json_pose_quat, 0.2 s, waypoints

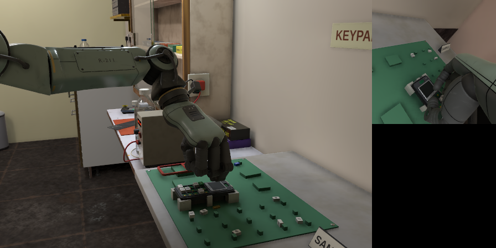R 489 90 40, 2 -2 -100, 58 -81 3, 7, tips 22 38 129, 24 75 131, 8 53 90, -13 48 80. Base. Camera 397 -592 342, 7 96 -26, 100 -8 -1
{"arm": {"position": [0.489, 0.090, 0.040], "rotation": [0.011, 0.952, 0.305, 0.009], "gripper": 0.007, "thumb": [0.022, 0.038, 0.129], "index": [0.024, 0.075, 0.131], "middle": [0.008, 0.053, 0.090], "ring": [-0.013, 0.048, 0.080]}, "base": [0.000, 0.000, 0.000]}

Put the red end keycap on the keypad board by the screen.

{"arm": {"position": [0.494, 0.099, 0.040], "rotation": [0.012, 0.926, 0.377, 0.014], "middle": [0.008, 0.052, 0.089], "ring": [-0.013, 0.048, 0.079]}}
